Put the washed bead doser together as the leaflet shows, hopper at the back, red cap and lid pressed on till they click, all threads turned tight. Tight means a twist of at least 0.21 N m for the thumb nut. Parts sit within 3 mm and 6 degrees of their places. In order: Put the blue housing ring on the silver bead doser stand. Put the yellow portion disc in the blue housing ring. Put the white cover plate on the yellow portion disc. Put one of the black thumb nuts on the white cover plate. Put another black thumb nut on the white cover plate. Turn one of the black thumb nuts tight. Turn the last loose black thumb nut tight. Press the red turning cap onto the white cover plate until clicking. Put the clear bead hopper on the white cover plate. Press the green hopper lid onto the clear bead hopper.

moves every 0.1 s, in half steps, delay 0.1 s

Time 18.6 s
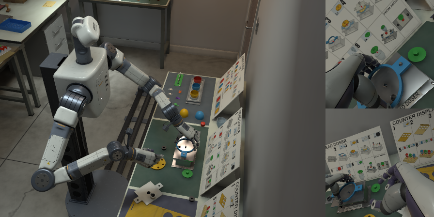C540 R497794523545559568584500445024t515519625i515574625m506543574r490540566l478539560e379786476 L536824566502600501409502541096t514515622i521402625m504401625r488406622l472407608e486791653

L502500501t501482505m501505500r500502500
hold
L500502500
hold
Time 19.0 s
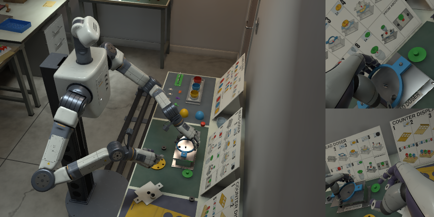C540 R497795523544559568584500445024t515519625i515574625m506543574r490540566l478539560e379787476 L537824566502600501409501541096t515516622i521403625m504402625r488406622l472407608e486791653

hold
hold
L500498500
L500494500500502500500
L502490501
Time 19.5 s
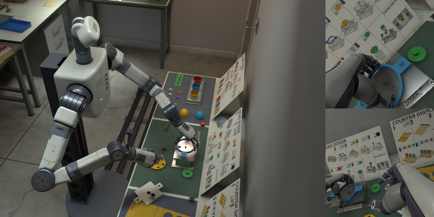C540 R497795523544559568584500445024t515519625i515574625m506543574r490540566l478539560e379786476 L536824566502600501409501541096t515515622i522402625m504401625r488406622l472407608e486791653

L502494501
L500500500t499483505i499511502
L500506500
L500508500
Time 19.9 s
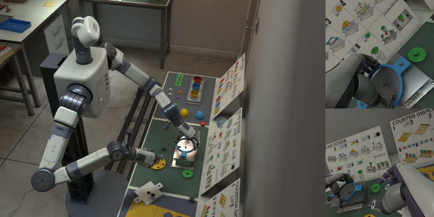C540 R497795523544559568584500445024t515519625i515574625m506543574r490540566l478539560e379786476 L536824566502600501409501542096t515515622i521402625m504401625r488406622l472407608e486791654

L500510500
L500512500
L500516500
L500500500
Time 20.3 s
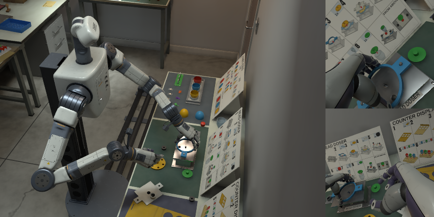C540 R497794523545559568584500445024t515519625i515574625m506543574r490540566l478539560e379786476 L537824566502600501409502542096t515516622i521402625m504401625r487406622l472407608e486791654

hold
hold
hold
hold
